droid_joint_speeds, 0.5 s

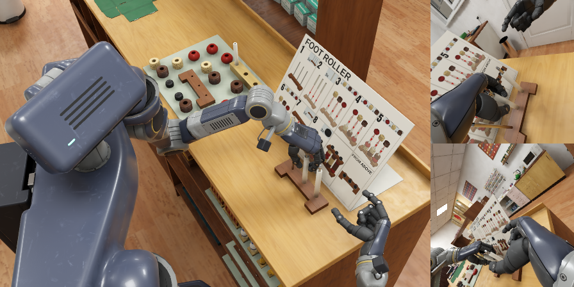R joints 28 35 -51 65 117 -58 -1, 533 29 1022, -36 93 0, 93 36 0, 50, tips 15 3 124, 15 91 125, 6 44 75, -10 40 66, -21 39 60. L joints 66 31 -67 110 39 -80 -7, 475 210 949, 4 -4 -100, -92 39 -5, 15, tips 15 -33 124, 23 -63 124, 6 -63 126, -10 -43 56, -22 -41 51. Torso joints 630. Base. Camera 231 -490 1972, 1 63 -78, 99 -14 -10

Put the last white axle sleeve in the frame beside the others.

[0.00, 0.00, 0.00, 0.00, 0.00, 0.00, 0.00, 0.48, 0.000, 0.000, 0.000, 0.000, 0.000, 0.000, 0.000, 0.000, 0.000, 0.000, 0.000, 0.000, 0.000, 0.000, 0.000, -0.06, 0.09, 0.07, 0.04, 0.06, -0.08, 0.07, 0.79, 0.000, 0.000, 0.000, 0.000, 0.002, 0.001, 0.000, 0.000, 0.000, 0.000, 0.004, 0.013, 0.000, 0.002, 0.010, 0.000, 0.000, 0.000, 0.000]
